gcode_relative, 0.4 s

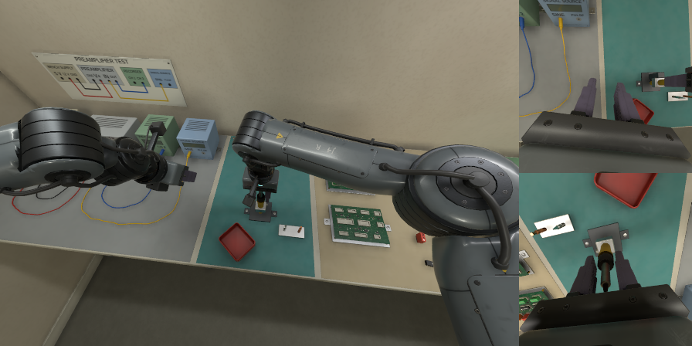R 522 35 129, 0 0 -100, 4 100 0, 33. L 510 246 233, 49 -10 -87, -20 -98 0, 32. Camera 232 8 664, 58 6 -81, 11 -99 0

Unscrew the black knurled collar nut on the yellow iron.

T1 G91 G1 X0.0 Y0.0 Z0.0 A0.0 B0.0 C6.9 S0.0
